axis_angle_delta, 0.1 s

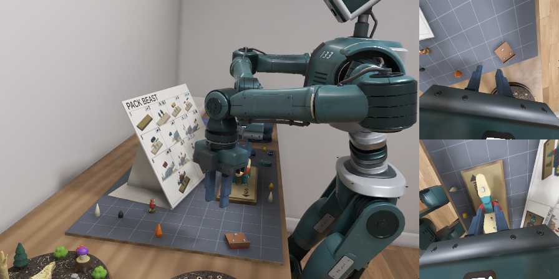R 326 116 102, 0 0 -100, 100 1 0, 23. L 358 411 110, 0 -1 -100, -83 56 0, 30. Base. Camera 284 1174 461, 12 -95 -28, -99 -15 7

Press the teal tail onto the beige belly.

right position: 0.1 -1.0 2.1; rotation: 0.00 0.00 1.00 1.0; gripper: 3.0
left position: 0.0 0.0 0.0
